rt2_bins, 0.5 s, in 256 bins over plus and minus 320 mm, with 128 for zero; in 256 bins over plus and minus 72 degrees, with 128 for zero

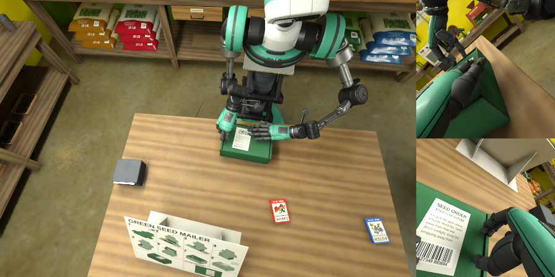R 511 -165 881, 2 -2 -100, 96 -28 3, 40, tips 15 21 124, 24 73 125, 6 78 128, -10 40 66, -21 39 60. L 464 29 821, 0 -30 -95, 2 95 -30, 28, tips 55 -104 75, 27 -143 97, 7 -151 104, -17 -144 98, -40 -123 85. Base. Camera 940 -145 1778, -39 -11 -91, -19 98 -4

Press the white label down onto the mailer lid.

0 128 128 156 119 99 130 32 128 121 128 128 135 128 128 129 127 128 128 128 128 128 128 128 141 152 128 128 128 179 128 128 128 128 128 128 126 125 125 128 128 128 128 128 128 128 128 128
